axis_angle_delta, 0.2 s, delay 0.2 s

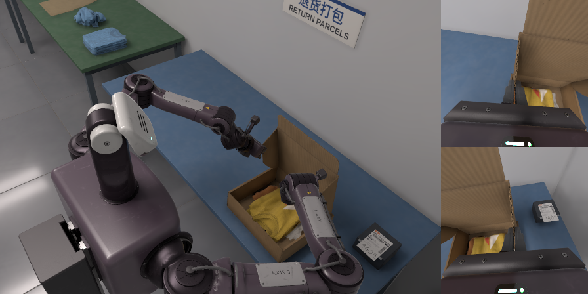R 657 -133 1075, 74 -5 -67, -8 -100 -2, 3. L 664 153 1076, 74 1 -67, 3 -100 2, 3. Base. Camera -97 -502 2042, 46 55 -70, 78 -62 4

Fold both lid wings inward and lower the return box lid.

right position: -2.2 0.1 -1.8; rotation: 0.01 -1.00 -0.01 7.0; gripper: 0.4
left position: -2.2 0.1 -1.7; rotation: -0.07 -1.00 -0.05 7.0; gripper: 0.5
